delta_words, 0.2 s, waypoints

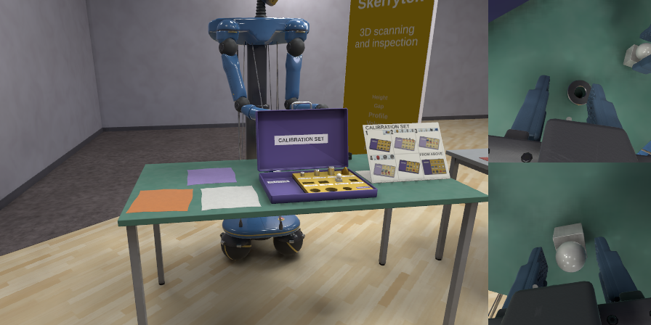R 201 544 1930, 0 100 0, -74 0 -67, 54. L 371 463 1933, -40 76 -51, -79 0 62, 43. Base. Camera 594, 0 29 96, 100 1 0

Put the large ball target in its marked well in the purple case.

R down 19 tipaway 0 close 1 L right 1 away 1 B500500500
